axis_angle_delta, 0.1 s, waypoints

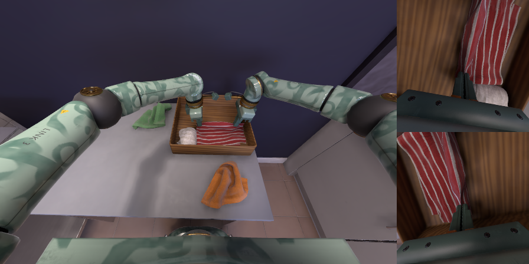R 576 -181 862, 1 15 -99, 100 0 1, 2. L 579 -6 861, 1 -15 -99, -100 1 -1, 2. Base. Head 0 52. Camera 153 0 1337, 61 0 -79, 0 -100 0

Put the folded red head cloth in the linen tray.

right position: 1.2 0.0 -1.1; rotation: 0.03 1.00 0.06 0.3; gripper: 0.0
left position: 1.2 0.1 -1.2; rotation: -0.10 1.00 0.02 0.4; gripper: 0.1
base: 0.0 -0.1 0.0
head: 0.1 0.0
